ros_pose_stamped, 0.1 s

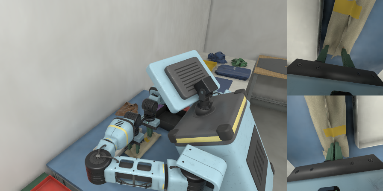R 426 -53 31, -2 2 -100, 100 0 -2, 3. L 440 94 29, 0 0 -100, -100 0 0, 42. Base. Camera -28 706 821, 47 -72 -50, -84 -54 -1
right_pose: {position: {x: 0.4260, y: -0.0534, z: 0.0306}, orientation: {x: -0.708, y: -0.706, z: -0.001, w: 0.012}}
right_gripper: {position: 0.0026}
left_pose: {position: {x: 0.4396, y: 0.0942, z: 0.0295}, orientation: {x: 0.707, y: -0.708, z: -0.001, w: 0.001}}
left_gripper: {position: 0.0417}
base: {forward: 0.0000, left: 0.0000, turn_left: 0.000}

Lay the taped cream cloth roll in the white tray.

right_pose: {position: {x: 0.4262, y: -0.0537, z: 0.0286}, orientation: {x: -0.708, y: -0.706, z: 0.001, w: 0.012}}
right_gripper: {position: 0.0042}
left_pose: {position: {x: 0.4385, y: 0.0950, z: 0.0155}, orientation: {x: 0.706, y: -0.708, z: -0.006, w: 0.003}}
left_gripper: {position: 0.0418}
base: {forward: 0.0000, left: -0.0001, turn_left: 0.000}
